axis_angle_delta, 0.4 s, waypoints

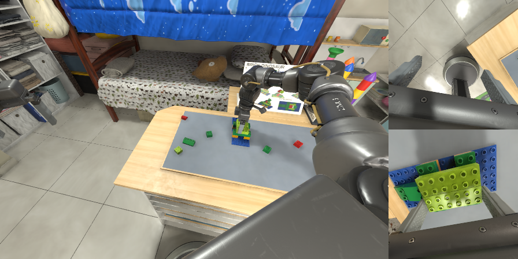R 548 -523 73, 1 0 -100, -80 61 -1, 94. L 589 261 360, 0 0 -100, 0 -100 0, 110. Base. Head -26 46. Camera 120 -33 651, 63 -30 -72, -44 -90 0

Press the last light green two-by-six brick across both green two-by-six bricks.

right position: 0.0 -0.1 0.0; rotation: 0.49 0.87 0.01 0.5; gripper: 10.9
left position: 0.2 -0.2 0.0; rotation: 0.82 0.57 -0.03 0.1
base: 0.0 0.0 0.0
